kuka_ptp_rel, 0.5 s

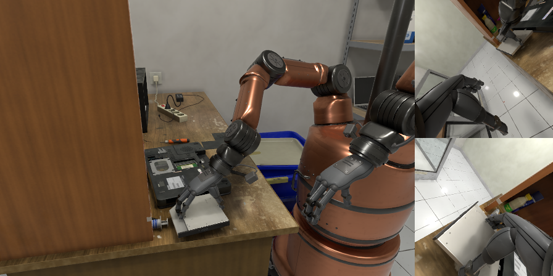R joints -10 76 28 66 80 -46 -97, 635 101 34, 4 1 -100, 100 1 4, 81, tips 12 -17 100, 18 94 101, 3 95 102, -10 94 100. L joints 6 12 -15 127 -25 0 -1, 438 302 146, -1 0 -100, -100 0 1, 81, tips 13 10 103, 18 -89 104, 3 -89 105, -11 -90 102. Torso joints 35. Camera 803 627 483, -30 -86 -40, -94 33 0

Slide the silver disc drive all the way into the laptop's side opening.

R: PTP_REL {A1 0.91, A2 -0.77, A3 -0.28, A4 1.29, A5 -0.48, A6 0.58, A7 0.41}
R: SET_thumb({thumb_x 1.1, thumb_y -0.4, thumb_z -0.1})
R: SET_middle({middle_x 1.2, middle_y 0.9, middle_z 0.6})
